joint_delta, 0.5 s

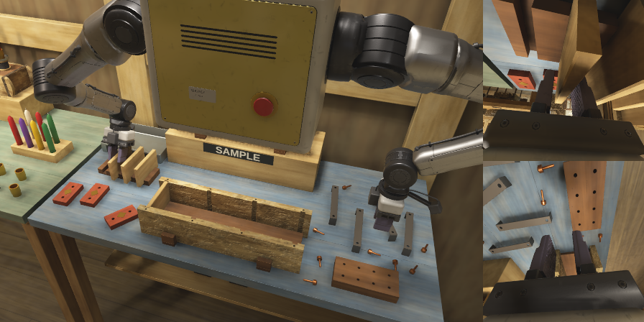R joints 46 78 -122 136 17 -56 -4, 130 -345 188, 1 0 -100, -100 -1 -1, 27. L joints 10 59 -47 73 67 -77 5, 275 538 76, -42 2 -91, -4 -100 0, 27. Torso joints 632. Base. Camera -639 -188 888, 77 22 -60, 30 -95 2

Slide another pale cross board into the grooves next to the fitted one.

L500497500496499502499473 B500500500
